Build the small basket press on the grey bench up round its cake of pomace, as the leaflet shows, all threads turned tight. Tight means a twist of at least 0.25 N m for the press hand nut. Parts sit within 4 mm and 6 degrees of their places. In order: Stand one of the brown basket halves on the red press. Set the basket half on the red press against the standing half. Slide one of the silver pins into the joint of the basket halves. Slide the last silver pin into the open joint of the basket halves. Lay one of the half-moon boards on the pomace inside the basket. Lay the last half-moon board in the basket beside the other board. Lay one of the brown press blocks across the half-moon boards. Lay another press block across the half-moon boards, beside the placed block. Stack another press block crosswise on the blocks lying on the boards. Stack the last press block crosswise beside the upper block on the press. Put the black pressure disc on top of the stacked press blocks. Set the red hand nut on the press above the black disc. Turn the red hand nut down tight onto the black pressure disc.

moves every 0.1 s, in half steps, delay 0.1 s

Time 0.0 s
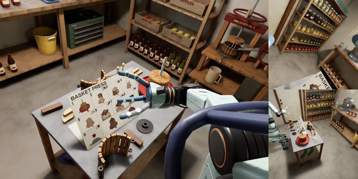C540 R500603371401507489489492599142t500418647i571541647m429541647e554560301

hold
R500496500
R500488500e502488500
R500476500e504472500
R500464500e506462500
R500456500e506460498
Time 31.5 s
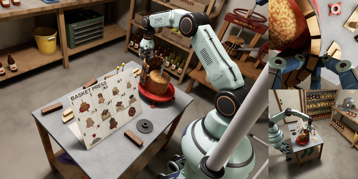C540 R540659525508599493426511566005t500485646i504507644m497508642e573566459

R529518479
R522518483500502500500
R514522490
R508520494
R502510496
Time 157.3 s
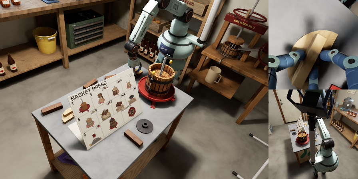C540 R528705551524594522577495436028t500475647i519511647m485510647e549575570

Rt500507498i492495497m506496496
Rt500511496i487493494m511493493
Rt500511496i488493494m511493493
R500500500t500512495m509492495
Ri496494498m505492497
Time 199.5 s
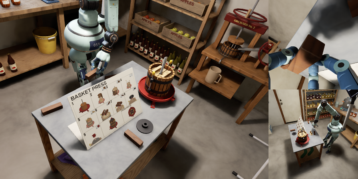C540 R462683509472588462584503445019t500462646i505505646m494504645e467546559

R585418544500464500500
R593428544502454500500
R601438541502450500500
R609444537500450500500
R613452533500450500500
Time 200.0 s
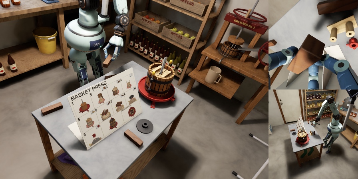C540 R486661520487588455597503477019t500462646i505505646m494504645e465531580

R615458531502448500500
R615466527502448500500
R617468525500450500500
R621472523500450498500
R623474521500448498500
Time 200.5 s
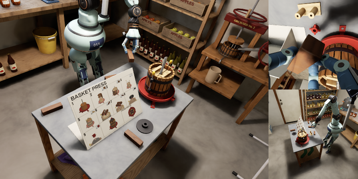C540 R519650528508588454597504525019t500462646i505505646m494504645e467529589

R622476515500448500500
R622480509502450500500
R616486497502458498500
R604492483500466498500
R577502470500478498500
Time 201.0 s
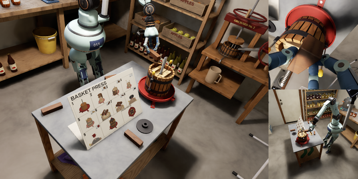C540 R552644532528588462576504565019t500462646i505505646m494504645e476534588

R555512459500488498500
R539522447500494498500
R530530439
R519534451
R511532470
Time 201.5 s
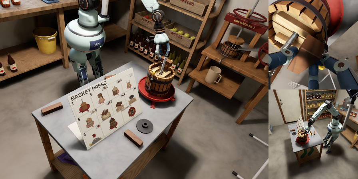C540 R568648520532588466568503573019t500462646i505505646m494504645e486545579

R504518486
R500506496
hold
hold
R500508498496498500500
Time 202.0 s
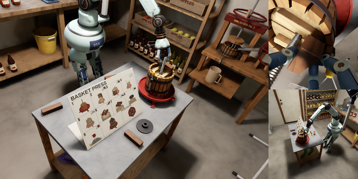C540 R569652516533588466568503573019t500462646i505505646m494504645e489549576

R500514496494496498500
R498518496494496498500
R498518496496498498500
R500516500
R500512502
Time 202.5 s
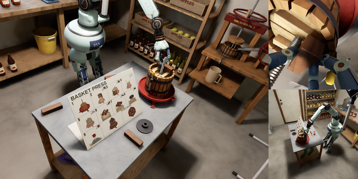C540 R569656515534586463566505575019t500462646i505505646m494504645e489551576

R500508502
hold
R500502500
hold
Rt500494500i502499499m499500499
Rt500487500i505501500m496502500
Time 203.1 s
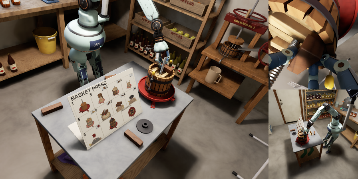C540 R569657515534586463566505575019t500462646i505505646m494504645e490551576

Rt500486500m496502500
Rt500487500i504502500m495503501
Rt500498500i504503500m495503501
Rt500503500i505503500m494503501
Rt500505500i506503501m494503501
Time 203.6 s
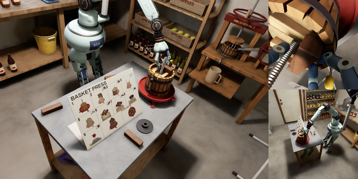C540 R569658515534586463566505575038t500447646i511507645m487507646e490551576

Ri507503501m495503501
Rt500502500
Ri506504502
Ri509505503
Ri509506503
Ri509506503
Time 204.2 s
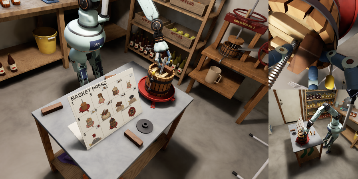C540 R569657515535586463566505575043t500451646i517510646m482510647e490551576

Ri509505503
hold
hold
R502490502i508504503
R502472502i507503503
R498458502i504501501
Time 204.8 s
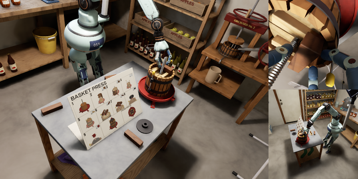C540 R570656515534586463566505575048t500451646i523513648m482510647e490551576

R488450504i497498499
R464452509500504500500i494497498
R440452514504512502500
R419450520510524500500
R403452525514536498500
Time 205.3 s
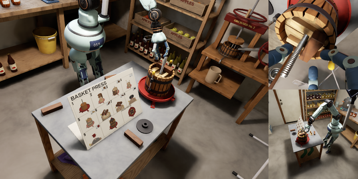C540 R560643518532587463571504570045t500451646i520511647m482510647e482541580

R391460523518546492500
R386472519522554485500
R386490513523556479500
R386506507521556477500
R390524499522558481500
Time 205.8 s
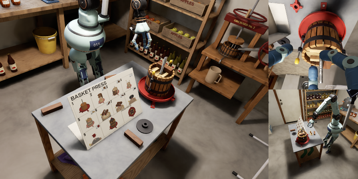C540 R530635523528589466594482530045t500451646i519511647m482510647e462527589

R398538493524558485500
R410552488524558487500
R418560490524558487500
R428568494530556489500
R440572498534552493500
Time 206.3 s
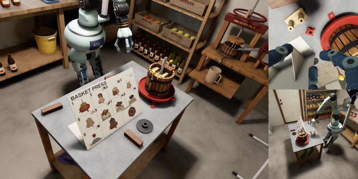C540 R504649522525593471590467472045t500451646i519511647m482510647e455525586

R452578499542548495500
R464580501548544495500
R472580503548542491500
R476584505548540489500
R478586507548534485500
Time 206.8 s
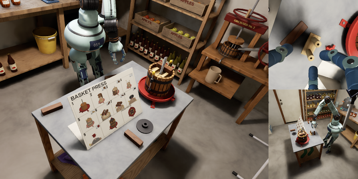C540 R493671523525597501565484426045t500451646i519511647m482510647e458535567

R480590509544528485500
R484584506532518487500
R486574506522512489500
R490558506510506494500
R494548504
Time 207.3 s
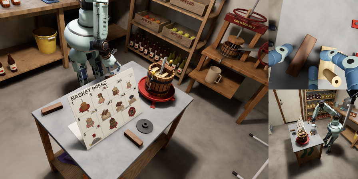C540 R488693525539589525548503413045t500451646i519511647m482510647e456556544

R498526502500502500500
hold
hold
hold
R488514490
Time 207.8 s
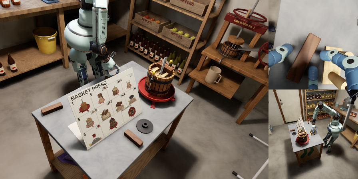C540 R488698526540588525548504412045t500451646i519511647m482510647e456562541

R478530483
R475536481
R482536484500498500500
R490534492
R496530498
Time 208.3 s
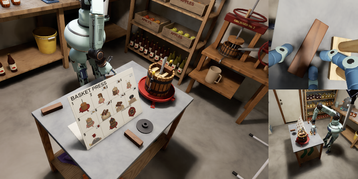C540 R483706522540588526548504413045t500451646i519511647m482510647e454569536

R500518500
hold
R500500500
hold
Rt500505500i495497500m505497500
hold
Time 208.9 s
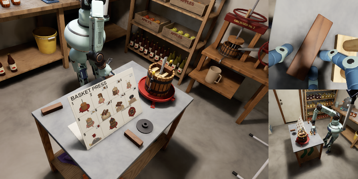C540 R483709522539588526548504413045t500452646i519511647m482510647e454572534

Rt500505500i494497500m505497500
Rt500505500i494497499m505497499
Rt500505500i494497499m505497500
Rt500505500i495497500m505497500
Rt500505500i496497500m504498500
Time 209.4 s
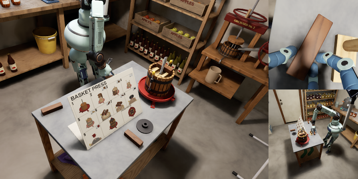C540 R483709522539588525548504413027t500460647i510506647m489506647e454572534

Rt500499500i495497500m501500500
Rt500499500i494496499
Rt500507499i493495496m507495496
Rt500514497i487492490m514491491
Rt500519495i483489486m519488487
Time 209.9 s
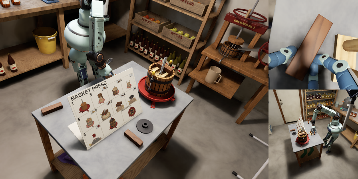C540 R483709522539588526548504413021t500460647i505504647m492505646e454572534

hold
R500496500
R500474500m517490488
R502450500
R506440498
